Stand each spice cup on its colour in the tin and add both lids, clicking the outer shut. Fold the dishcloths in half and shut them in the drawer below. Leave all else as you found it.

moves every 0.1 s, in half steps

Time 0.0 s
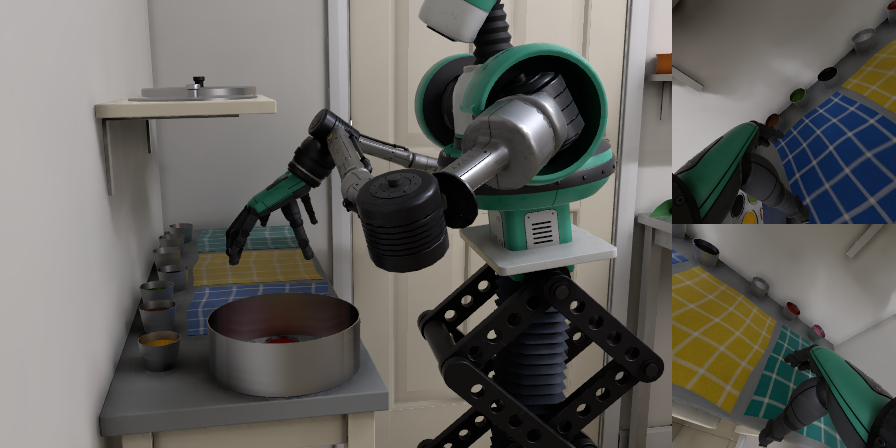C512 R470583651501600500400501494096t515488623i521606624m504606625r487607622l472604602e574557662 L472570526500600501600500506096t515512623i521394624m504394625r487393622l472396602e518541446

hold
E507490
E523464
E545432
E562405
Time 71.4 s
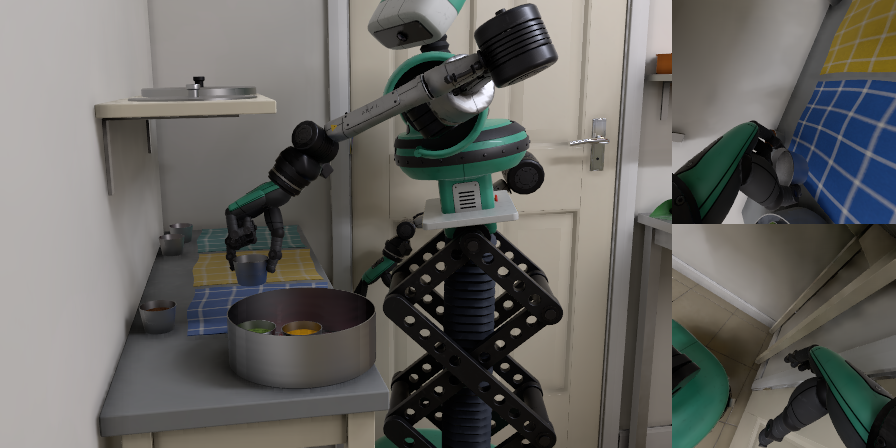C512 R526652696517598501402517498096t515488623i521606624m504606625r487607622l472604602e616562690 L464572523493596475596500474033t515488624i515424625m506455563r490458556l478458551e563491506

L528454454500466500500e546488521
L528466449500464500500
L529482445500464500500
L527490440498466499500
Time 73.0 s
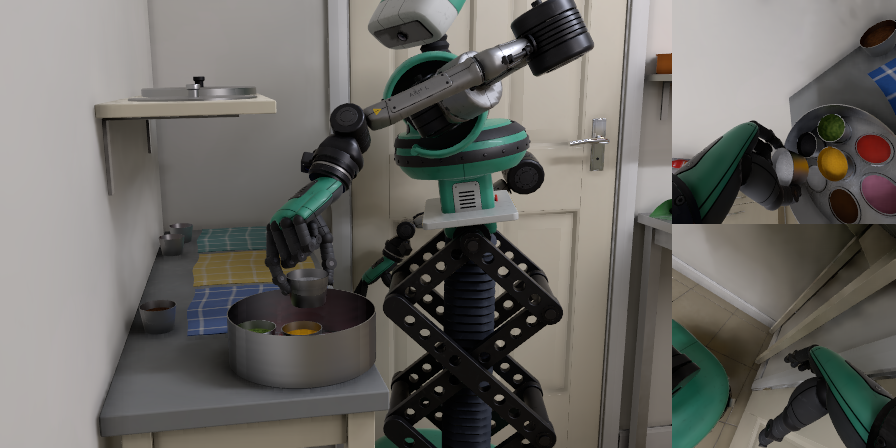C512 R526653696517598501402517498096t515488623i521606624m504606625r487607622l472604602e616562690 L488567475515597479584499555033t515488624i515424625m506455563r490458556l478458551e578487514

L526512462498486499500
L521512471498488499500
L515508481500492500500
L507504492500496500500
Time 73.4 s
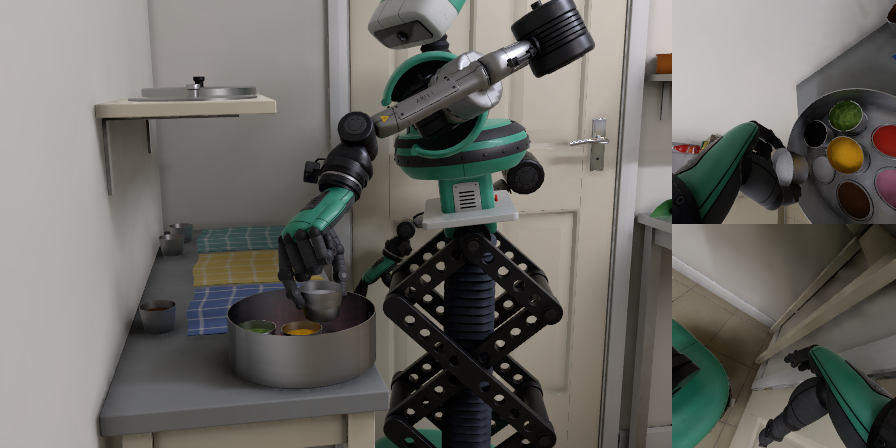C512 R526652696517598501402517498096t515488623i521606624m504606625r487607622l472604602e616562690 L492570470517596480579499561033t515488624i515424625m506455563r490458556l478458551e579488514

hold
hold
L500498500
L500500500
L497502501499496502500
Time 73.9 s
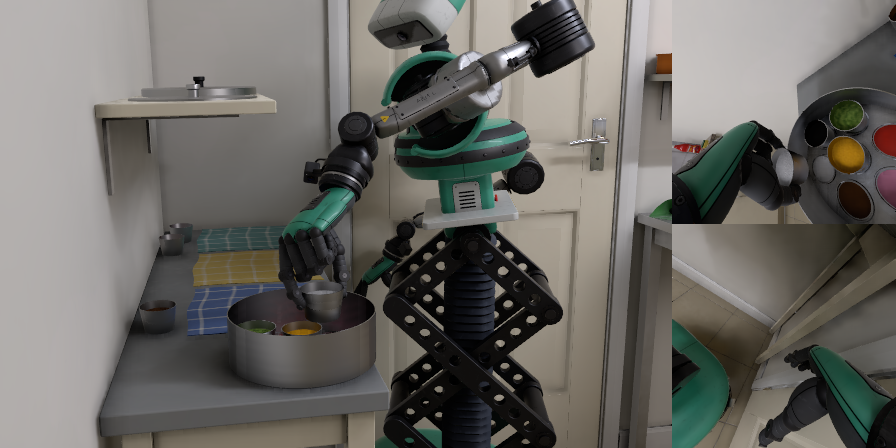C512 R526652696517598501402517498096t515488623i521606624m504606625r487607622l472604602e616562690 L492570470517596479579499561033t515488624i515424625m506455563r490458556l478458551e579488514

L493506501501492503500
L493508501502492501500
L496510500500492500500
L500510500
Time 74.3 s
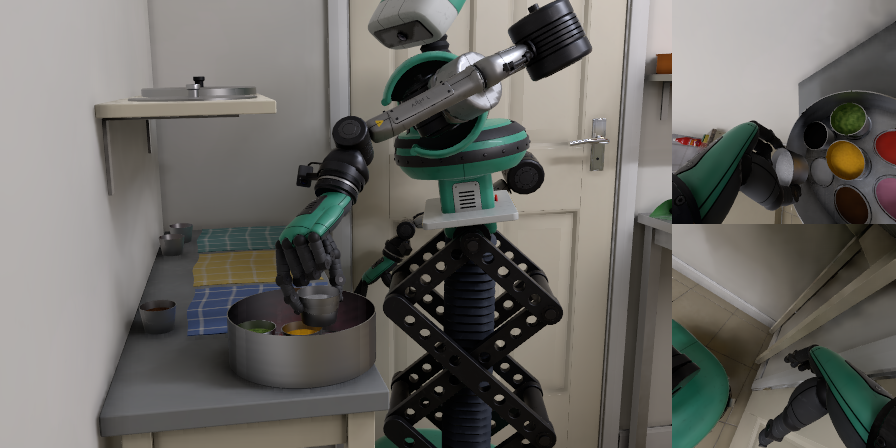C512 R526652696517598501402517498096t515488623i521606624m504606625r487607622l472604602e616562690 L491571470517597481576500566033t515488624i515424625m506455563r490458556l478458551e577489513

L502512501
L502512501
L499512502
L499510502
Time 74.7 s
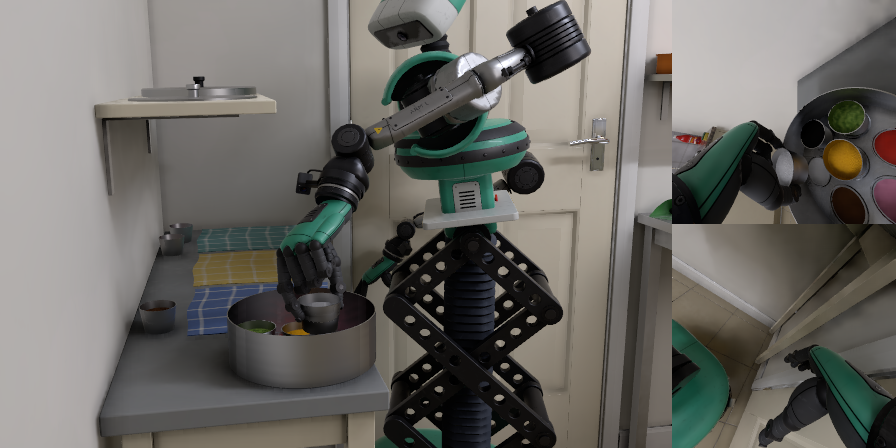C512 R526652696517598501402517498096t515488623i521606624m504606625r487607622l472604602e616562690 L491574470517597481575500566033t515488624i515424625m506455563r490458556l478458551e576490512

L500510500
L500510500
L500510500
L500510500
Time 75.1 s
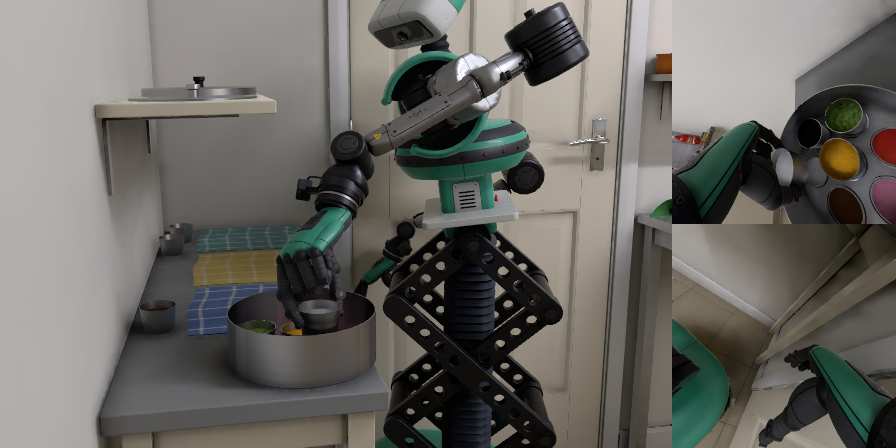C512 R526652696517598501402517498096t515488623i521606624m504606625r487607622l472604602e616562690 L491576470517597481575500566033t515488624i515424625m506455563r490458556l478458551e576491511

L500512500
L500512500
L500510500
L500510500
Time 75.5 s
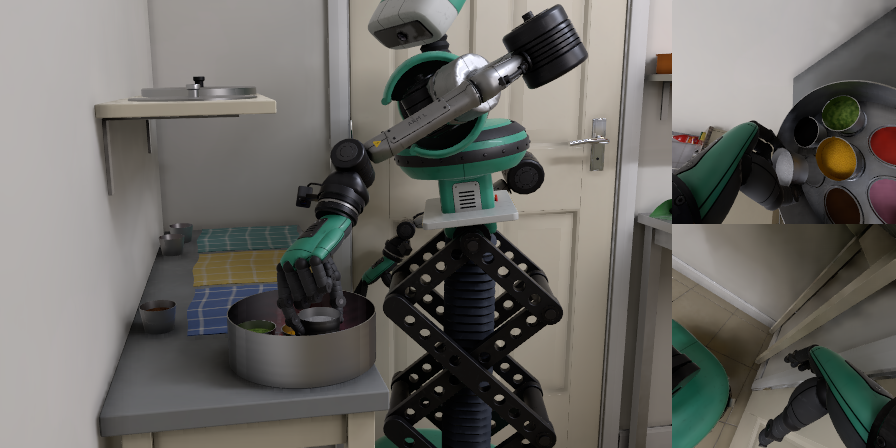C512 R526652696517598501402517498096t515488623i521606624m504606625r487607622l472604602e616562690 L491579470517597481575500566033t515488624i515424625m506455563r490458556l478458551e575492511

L500510500
L500510500
L500510500
L500512500
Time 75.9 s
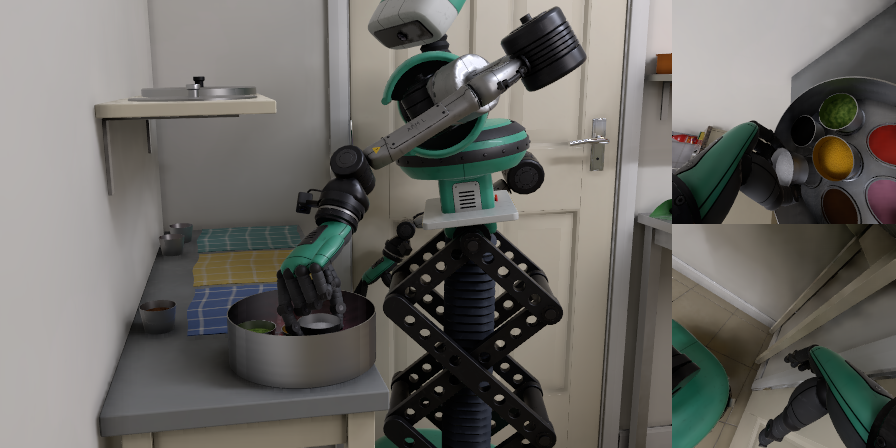C512 R526652696517598501402517498096t515488623i521606624m504606625r487607622l472604602e616562690 L491581470517597481575500566033t515488624i515424625m506455563r490458556l478458551e574493510

L500512500
L499512502
L501510503
L502510501e501510498
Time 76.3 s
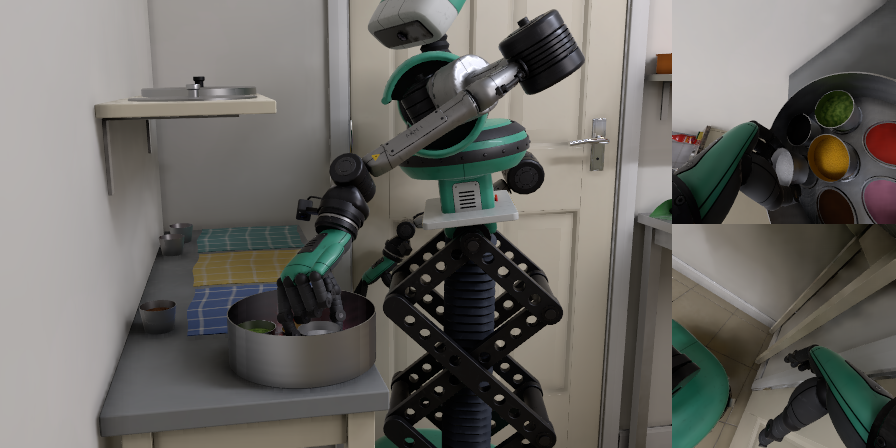C512 R526652696517598501402517498096t515488623i521606624m504606625r487607622l472604602e616562690 L491584470517597481575500566033t515488624i515424625m506455563r490458556l478458551e573494509

L500510500
L500510500
hold
hold
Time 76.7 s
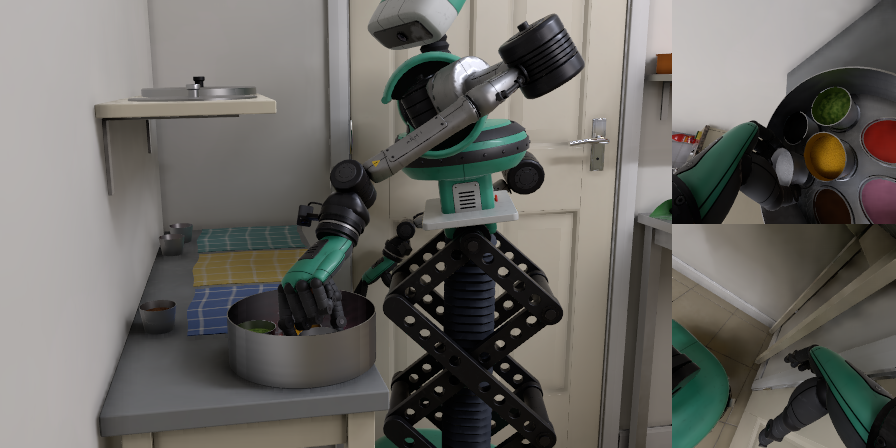C512 R526652696517598501402517498096t515488623i521606624m504606625r487607622l472604602e616562690 L491586470517597481575500566033t515488624i515424625m506455563r490458556l478458551e573495509

hold
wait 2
L500502500
L501508498
L501510498
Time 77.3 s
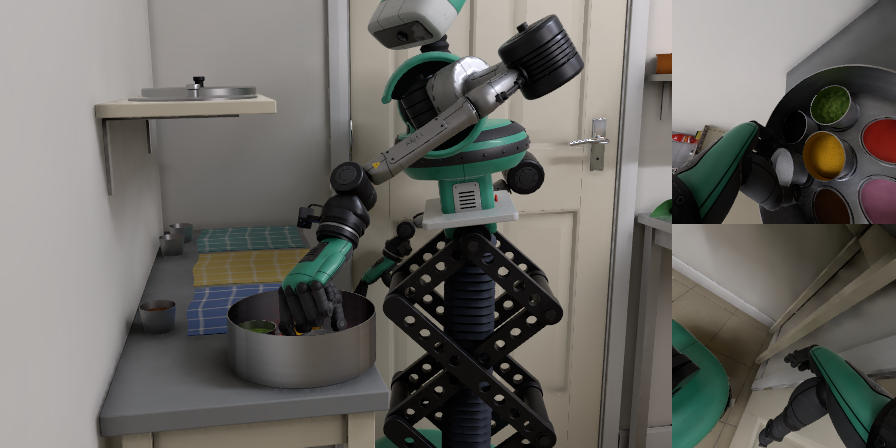C512 R526653696517598501402517498096t515488623i521606624m504606625r487607622l472604602e616562690 L491587470517597481575500566033t515488624i515424625m506455563r490458556l478458551e573495509

L501510498
L501508498
L500506500
L500506500
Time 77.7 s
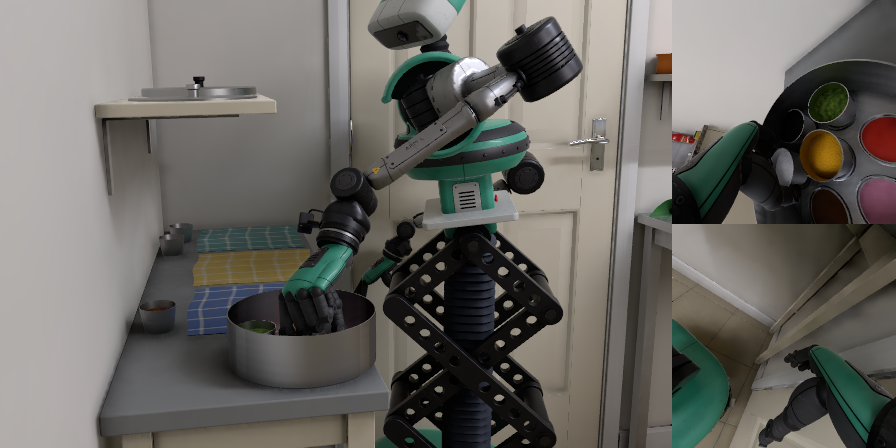C512 R526652696517598501402517498096t515488623i521606624m504606625r487607622l472604602e616562690 L491589470517597481575500566033t515488624i515424625m506455563r490458556l478458551e572496508

L500506500
L500506500
L500498500
L501498498
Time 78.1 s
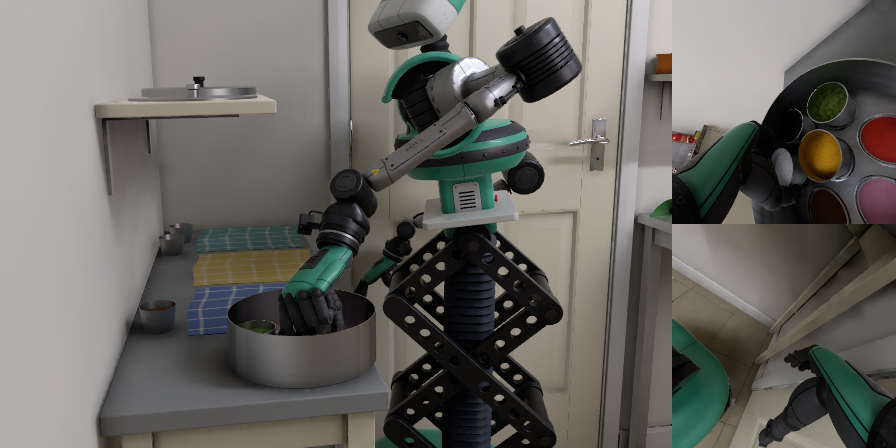C512 R526653696517598501402517498096t515488623i521606624m504606625r487607622l472604602e616562690 L491589470517597481575500566033t515487624i515424625m506455563r490458556l478458551e572496508

hold
hold
hold
Lt502490500i501511498r500499499l500500499
Lt501494500i501507499
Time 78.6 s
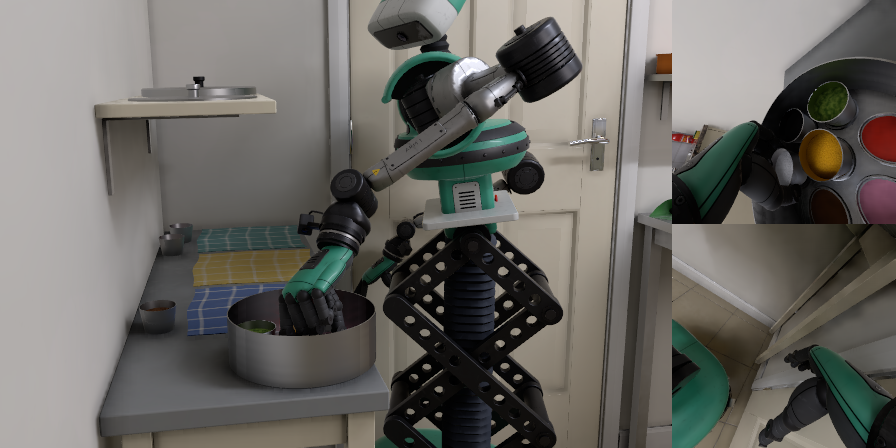C512 R526652696517598501402517498096t515488623i521606624m504606625r487607622l472604602e616562690 L491589469517597481575500566033t515488624i515425625m506455563r490457556l478458551e572496508

L502500501t500499500i500501500r500501500l500500501
L503500504t499500500i500499500r500501501l500500501
L504500505t499501500i500498500
Lt500502500i500498500
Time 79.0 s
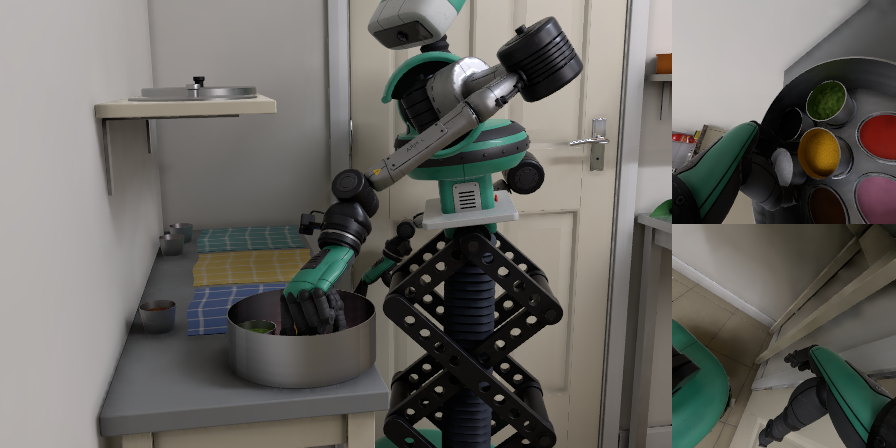C512 R526652696517598501402517498096t515488623i521606624m504606625r487607622l472604602e616562690 L491589470517597481575500566035t515489624i515422625m506455563r490458557l478458552e573496508

Lt500503500i500498500
L502498501t500504500i500497500
L502494501t500501500i500495500m500501504r500500502l501501502
L500488500t500499500m500500506r500501504l501501503
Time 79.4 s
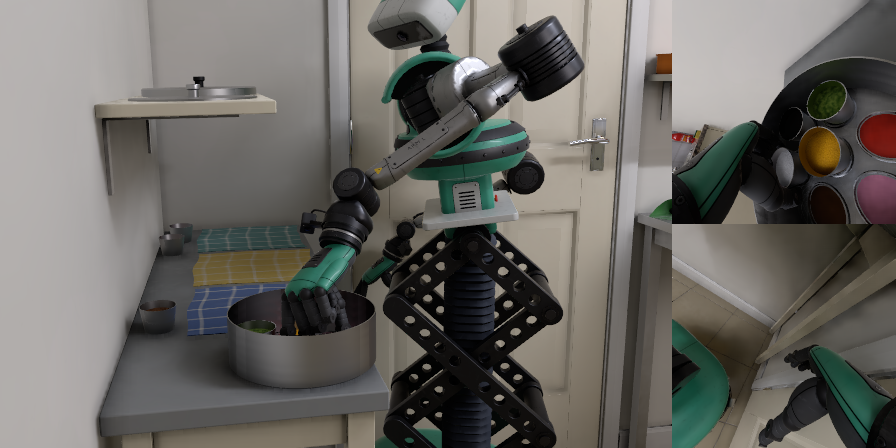C512 R526652696517598501402517498096t515488623i521606624m504606625r487607622l472604602e616562690 L492588470517597481575500566040t514492624i515418625m506456565r490458558l478459553e573496509

L500484500m500500506r500501503l501503504
L500482500m500500506r500501506l501502503
L500478500m500501505l501501503
L500470500m500501504r500500504
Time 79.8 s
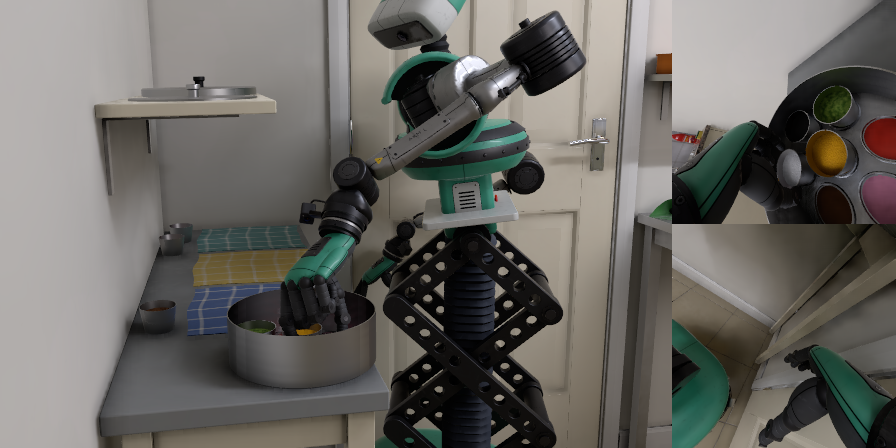C512 R526652696517598501402517498096t515488623i521606624m504606625r487607622l472604602e616562690 L492584470517597481575500566039t515490624i515416625m506456573r490460564l479461557e574494510

L500460500r500500502l500500502
L500450500
L500442500r500500501l500500502
L499446502
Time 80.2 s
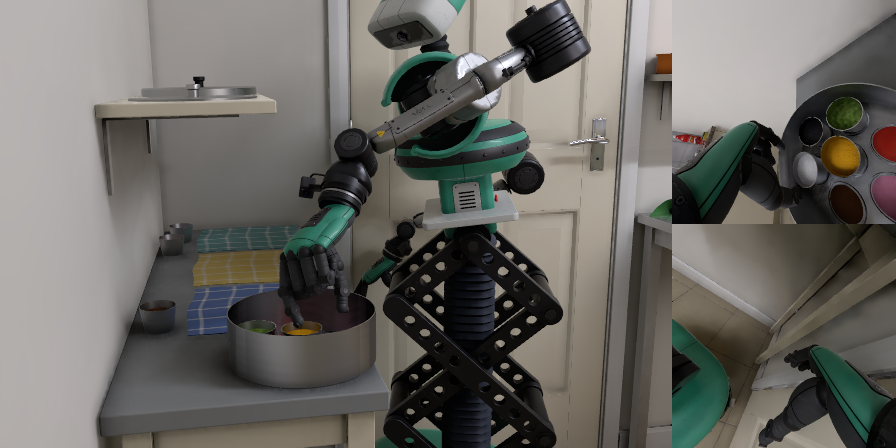C512 R526652696517598501402517498096t515488623i521606624m504606625r487607622l472604602e616562690 L492574470517597480575500566039t515490624i515416625m506457574r490460566l478461559e577489512

L500468500
L498490499
L498500499
hold
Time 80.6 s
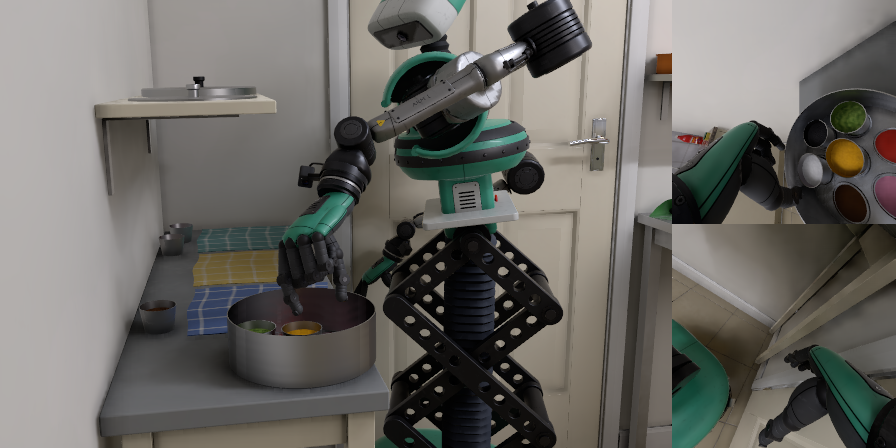C512 R526652696517598501402517498096t515488623i521606624m504606625r487607622l472604602e616562690 L492571470517597481575500566039t515490624i515416625m506457574r490460566l479461560e577488514

hold
hold
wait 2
L490498517500508500500t500504500i500495500
L477496537500516500500t500510500i500490500e503506499
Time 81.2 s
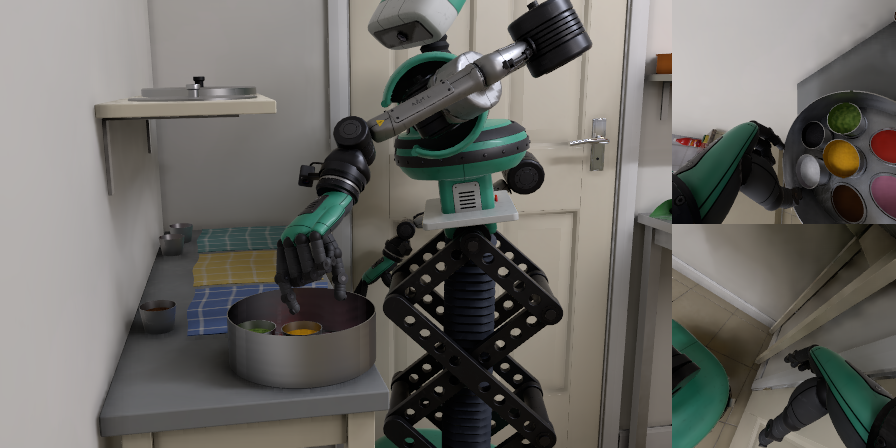C512 R526652696517598501402517498096t515488623i521606624m504606625r487607622l472604602e616562690 L490571472516597480577500563042t514492624i515414625m506457574r490460566l479461560e577488514

L465496558500524500500
L457498572500532500500
L457500577500536500500i500498500
L460500576500536500500
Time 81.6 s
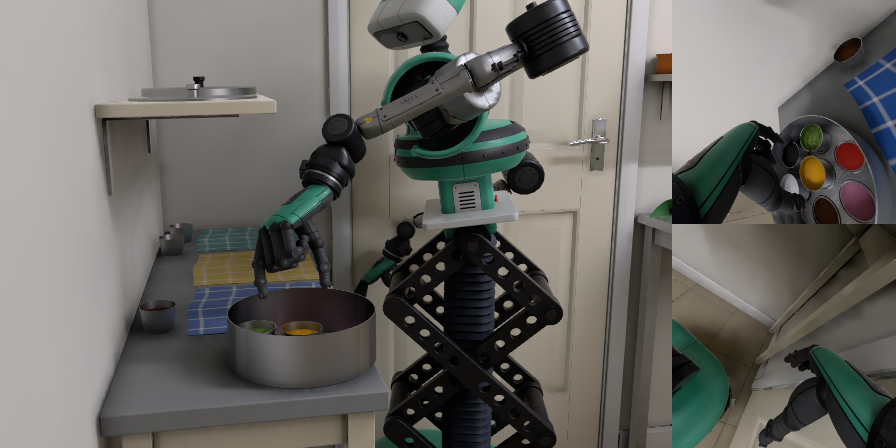C512 R526652696517598501402517498096t515488623i521606624m504606625r487607622l472604602e616562690 L482571487511596476590500544054t514500624i515406625m506457574r490460566l479461560e576488513

L463500573502536501500
L466500573503536499500
L470500570501534498500
L473502568500534500500e489506491
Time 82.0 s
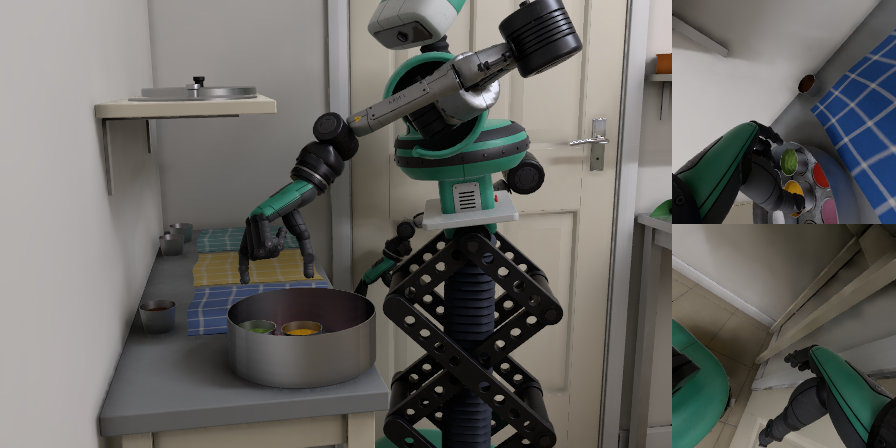C512 R526652696517598501402517498096t515488623i521606624m504606625r487607622l472604602e616562690 L475571502506596474598499520054t514500624i515406625m506457574r490460566l479461560e573488512

L473502568502536501500e489508491
L474502566502536501500
L474502563500536500500
L473502560500536500500
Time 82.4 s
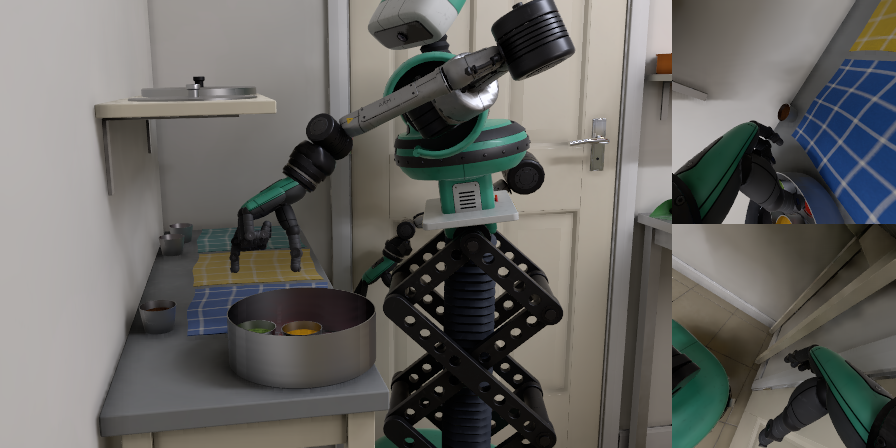C512 R526652696517598501402517498096t515488623i521606624m504606625r487607622l472604602e616562690 L469571516498596474600500493054t514500624i515406625m506457574r490460566l479461560e570489510

L472508558502536501500
L472516553502534501500
L473524549500534500500
L471530548500536500500
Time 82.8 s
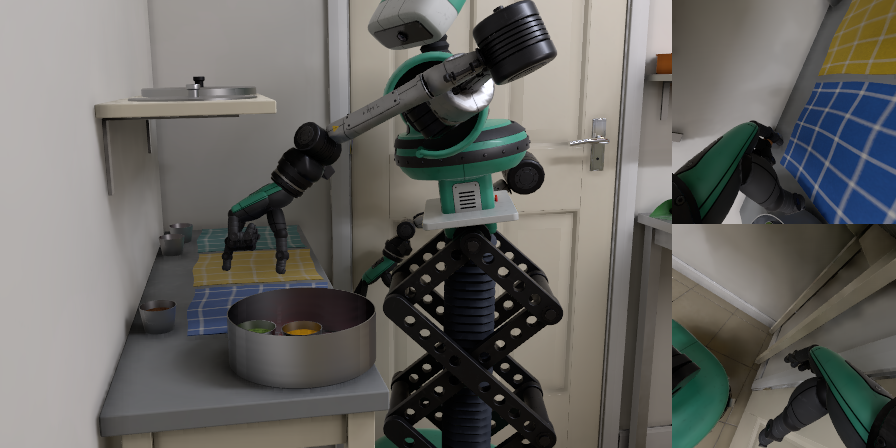C512 R526652696517598501402517498096t515488623i521606624m504606625r487607622l472604602e616562690 L463575527492597475595500468054t514500624i515406625m506457574r490460566l479461560e563490507

L470530550500536500500
L471528552500534500500
L469522559503534499500
L466514564503536499500e452532484
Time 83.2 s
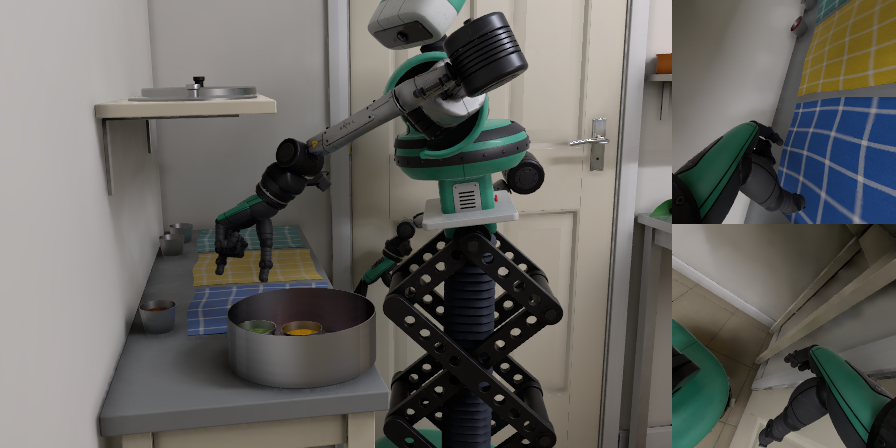C512 R526652696517598501402517498096t515488623i521606624m504606625r487607622l472604602e616562690 L457580539486597479584500445054t514500624i515406625m506457574r490460566l479461560e552494503

L467510571500536500500
L465510579500536500500
L464510585503534499500
L461508590503534499500
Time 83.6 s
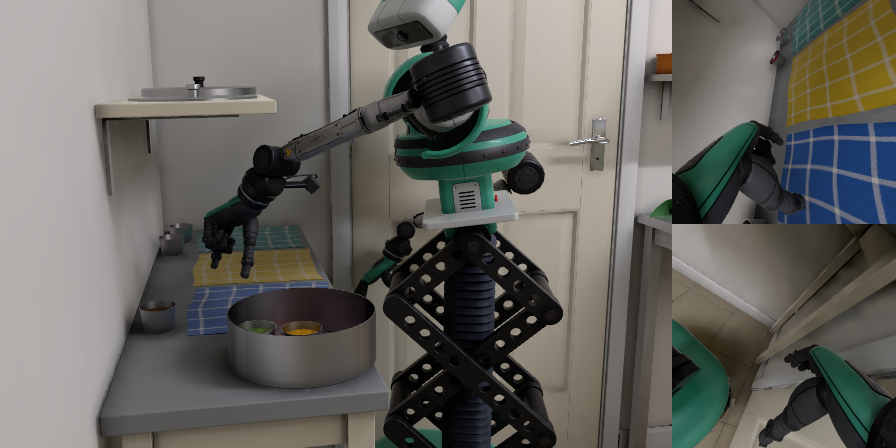C512 R526652696517598501402517498096t515488623i521606624m504606625r487607622l472604602e616562690 L450582553482597483569500428054t514500624i515406625m506457574r490460566l479461560e540504501

L461504598500536500500
L461504598500534500500
L467502583502528501500
L476500562502520501500
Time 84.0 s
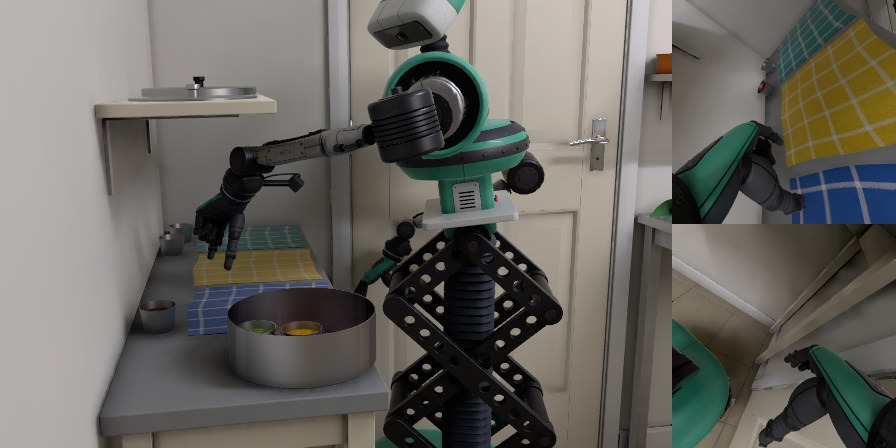C512 R526653696517598501402517498096t515488623i521606624m504606625r487607622l472604602e616562690 L442583575479597488548500412054t514500624i515406625m506457574r490460566l479461560e524518503

L488498534500510500500
L496498511500504500500
hold
hold
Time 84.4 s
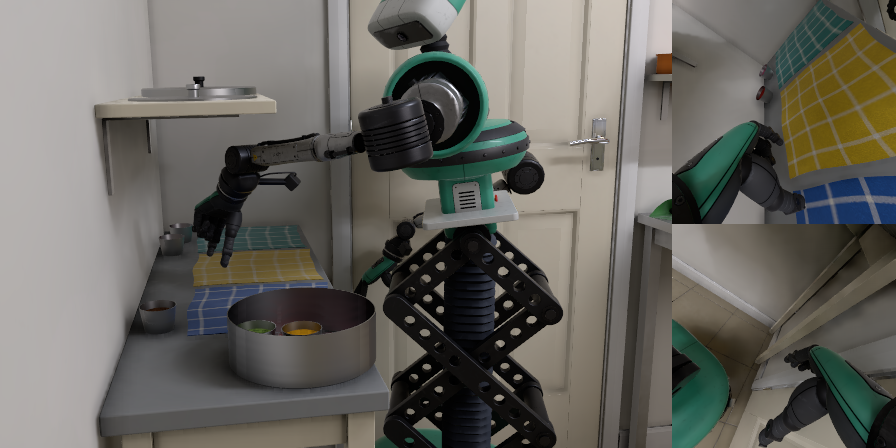C512 R526652696517598501402517498096t515488623i521606624m504606625r487607622l472604602e616562690 L441583577478597489545500411054t514500624i515406625m506457574r490460566l479461560e520521504

hold
hold
L496502523500504500500
L490502550500508500500
L483504580501514498500
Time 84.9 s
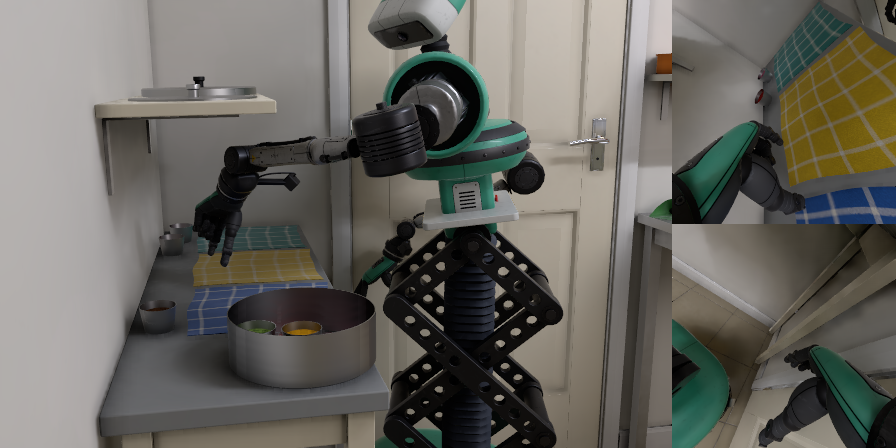C512 R526652696517598501402517498096t515488623i521606624m504606625r487607622l472604602e616562690 L440583582478597490543500410054t514500624i515406625m506457574r490460566l479461560e517525506

L477504597501518498500e429552545
L475506605500520500500e423550555
L474504603500520500500
L476506596501520498500
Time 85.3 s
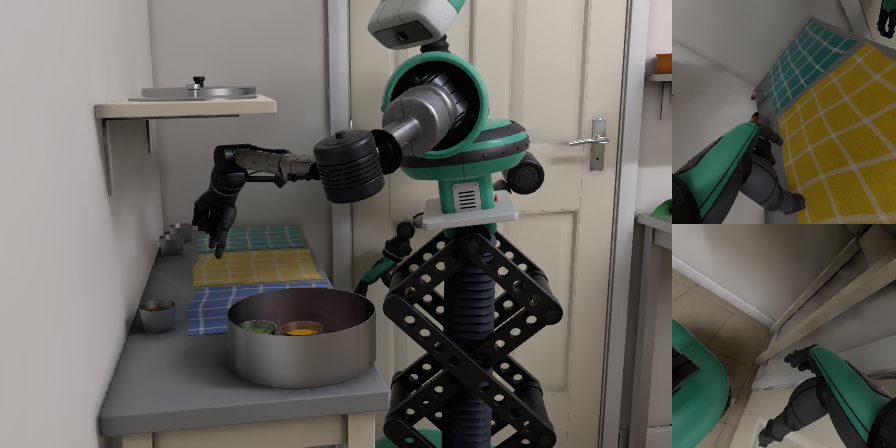C512 R526653696517598501402517498096t515488623i521606624m504606625r487607622l472604602e616562690 L435585603478597493530500405054t514500624i515406625m506457574r490460566l479461560e502535517

L475504589501518498500
L476506583500518500500
L476506580502514501500
L474506579502508501500
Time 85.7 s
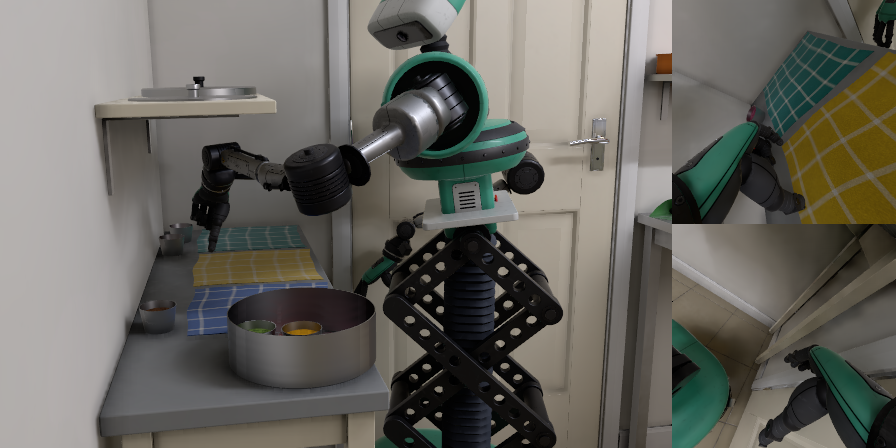C512 R526652696517598501402517498096t515488623i521606624m504606625r487607622l472604602e616562690 L430586619479598495519499402054t514500624i515406625m506457574r490460566l479461560e490542531

L474506579
L474506575
L472508567
L470506550e475498553
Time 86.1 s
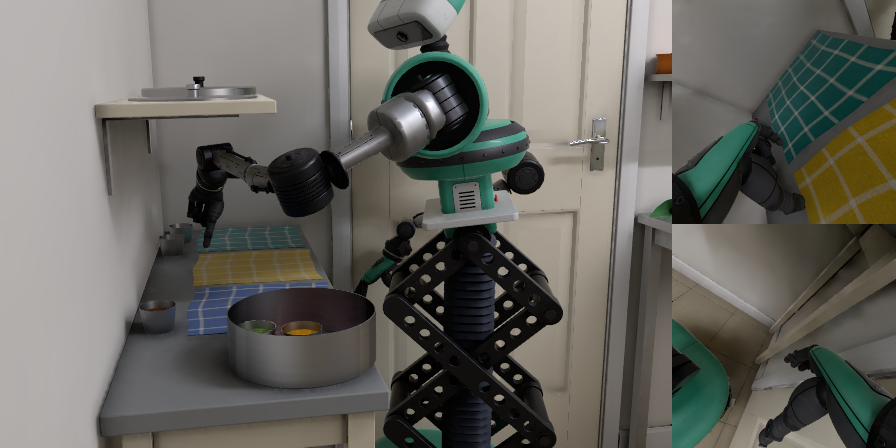C512 R526653696517598501402517498096t515488623i521606624m504606625r487607622l472604602e616562690 L424587637479598496517500401054t514500624i515406625m506457574r490460566l479461560e483544545

L470504533
L464502514
L461502501
L456502493
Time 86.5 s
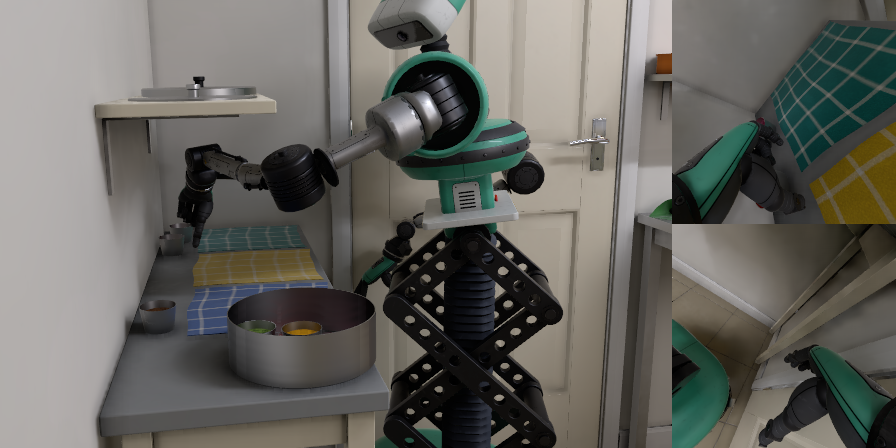C512 R526653696517598501402517498096t515488623i521606624m504606625r487607622l472604602e616562690 L417588641479598496517500401054t514500624i515406625m506457574r490460566l479461560e480543553

L452500491
L458500493
L468500491
L485500494
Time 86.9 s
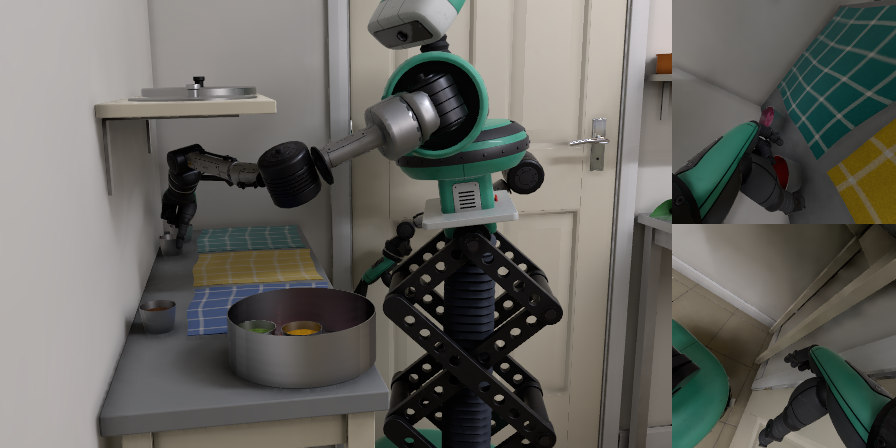C512 R526653696517598501402517498096t515488623i521606624m504606625r487607622l472604602e616562690 L408589640479598497517500401054t514500624i515406625m506457574r490460566l479461560e478542557

L495498497
hold
hold
L496500500t500497500i500502500
L490500497497502501500t500495500i500505500
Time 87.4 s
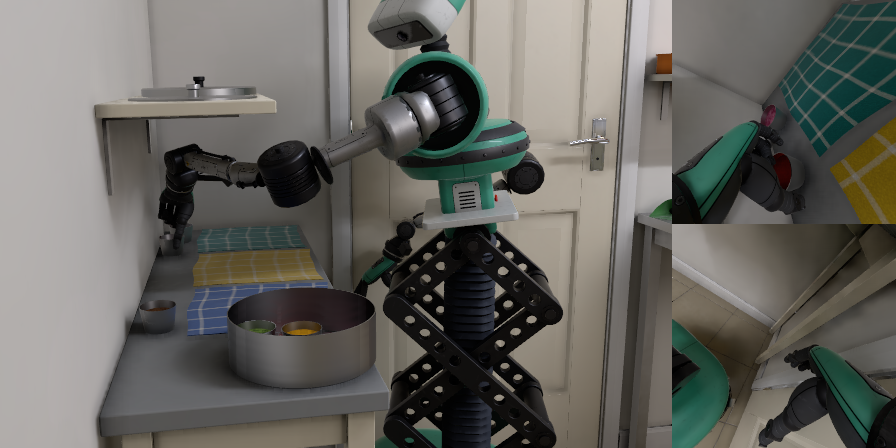C512 R526653696517598501402517498096t515488623i521606624m504606625r487607622l472604602e616562690 L407588639478598497517500401053t514500624i515406625m506457574r490460566l479461560e478542558

L487498495
L489498496t500495500i500504500
Lt500495500i500505500
L498500499
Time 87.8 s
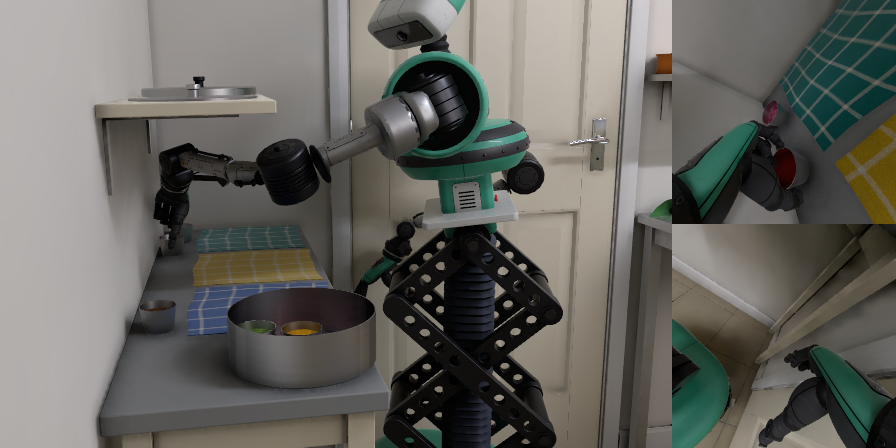C512 R526653696517598501402517498096t515488623i521606624m504606625r487607622l472604602e616562690 L405588639478597496516499401044t514494624i515412625m506457574r490460566l479461560e477542559

Lt500496500i500505500
Lt500496500i500505500
Li500505500
Lt500496500i500505500
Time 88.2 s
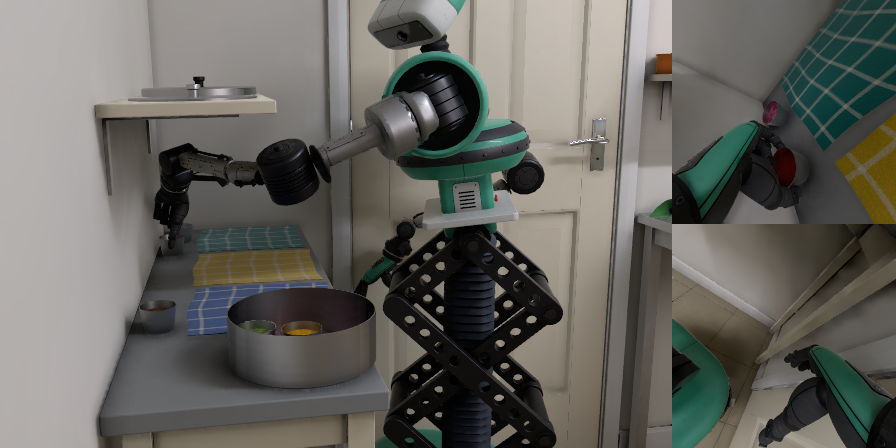C512 R526653696517598501402517498096t515488623i521606624m504606625r487607622l472604602e616562690 L405588639478597496516499401037t515489624i515419625m506457574r490460566l479461560e477542559

Li500505500
Lt501501500i500505500
Lt501497500
Lt501492499i501507499m500500497r500500497l501499498
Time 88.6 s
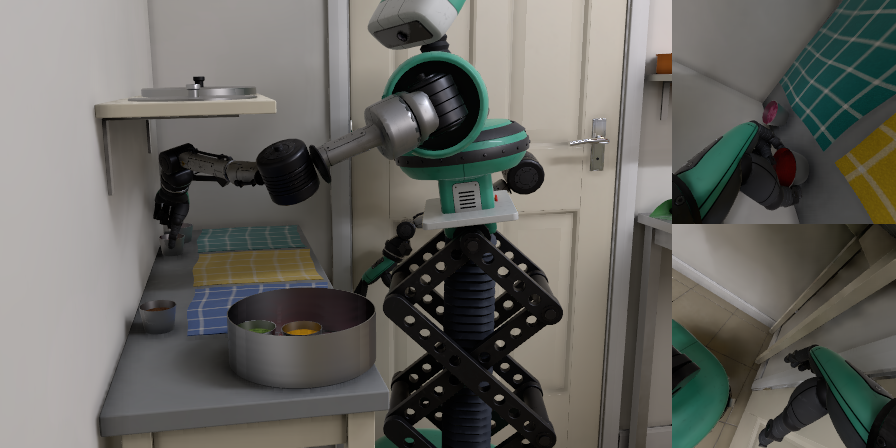C512 R526653696517598501402517498096t515488623i521606624m504606625r487607622l472604602e616562690 L405588639478597496516499401035t515489624i515422626m506457574r490460566l479461560e477542559

Lt500488499i501508499
Lt500490499m500500497r500500497l501500497
Lt500488499i501511499m500500497r500500497l501500497
Lm500500497r500500497
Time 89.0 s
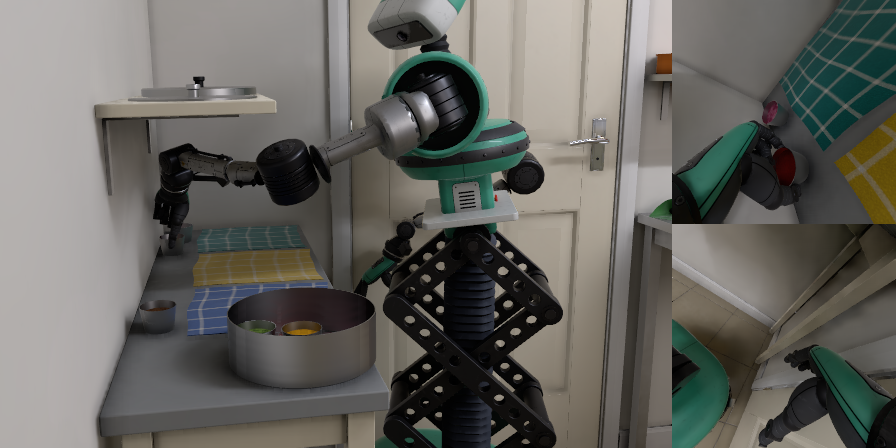C512 R526653696517598501402517498096t515488623i521606624m504606625r487607622l472604602e616562690 L405589638478597496516499401033t515487624i515422625m506456570r490460563l479461556e477542559

Lm500500497r500500497l500500498
Lm500500497r500500497l500500498
L500498500
L502490501m500500497r500499497l500499498
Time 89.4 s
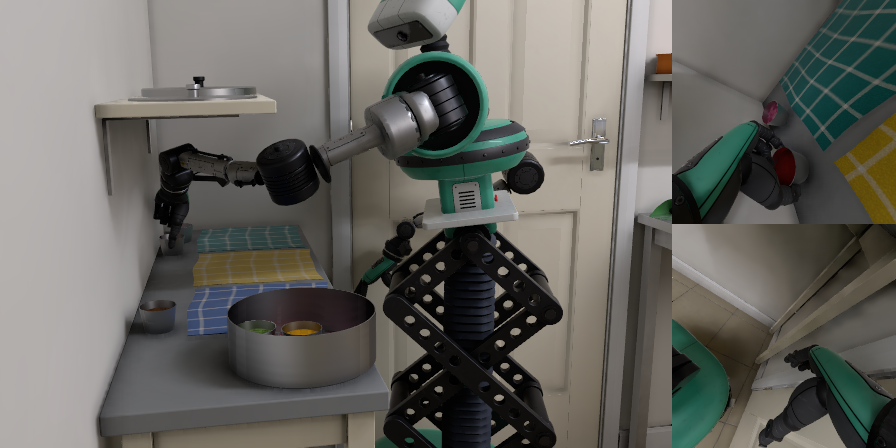C512 R526653696517598501402517498096t515488623i521606624m504606625r487607622l472604602e616562690 L405588638478597496516499401032t515487624i515423626m506456566r490460559l479460554e477542559

L503482502
L511476501502500501500
L521474500m500499498r500499499l500499499
L537478491500496500500
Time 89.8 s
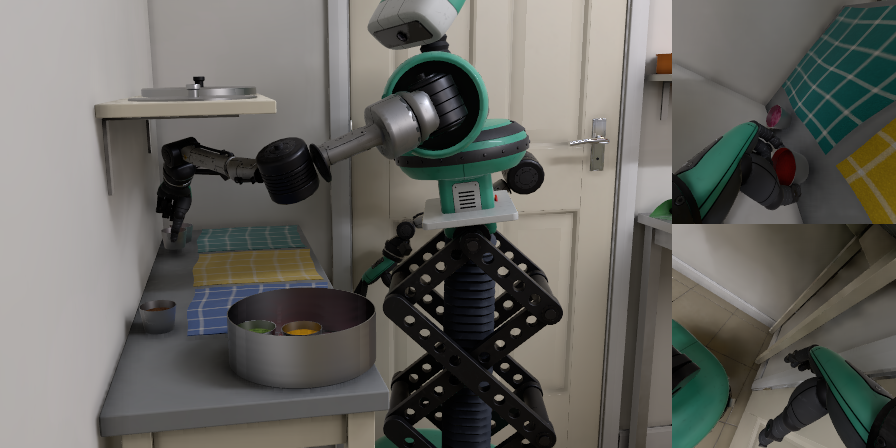C512 R526653696517598501402517498096t515488623i521606624m504606625r487607622l472604602e616562690 L407584639477597497516500401033t515487624i515423626m506456564r490459557l478459552e477541557

L553484479500492500500
L570490461501490498500t501489499r499499499l500499499e528500422
L579490446501488498500e538496411
L572494437500488500500e544494414
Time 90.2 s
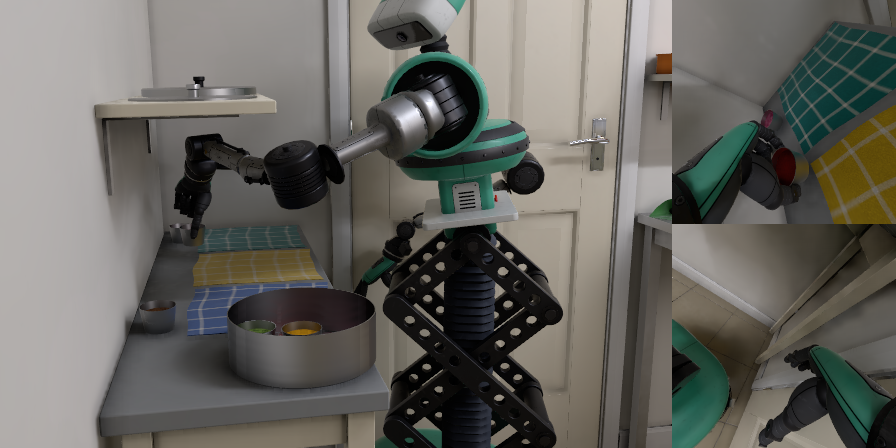C512 R526653696517598501402517498096t515488623i521606624m504606625r487607622l472604602e616562690 L420582631478597495523500403033t515487624i515423626m506455563r490458556l478458551e483541542

L557494436500488500500
L543498432499488497500
L534498427499488497500
L528498422501488498500
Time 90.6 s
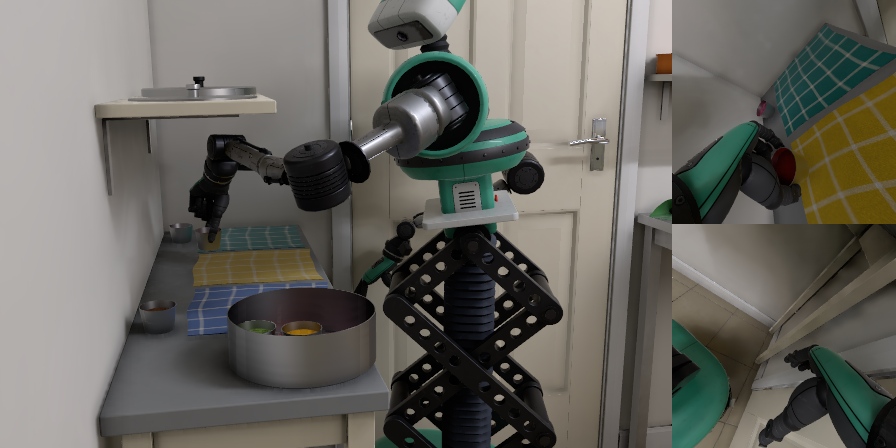C512 R526653696517598501402517498096t515488623i521606624m504606625r487607622l472604602e616562690 L430581617478597493531500405033t515487624i515423626m506455563r490458556l478458551e493539527

L525498418500488500500
L523498414500486500500
L522498412498486499500
L519498410499488497500
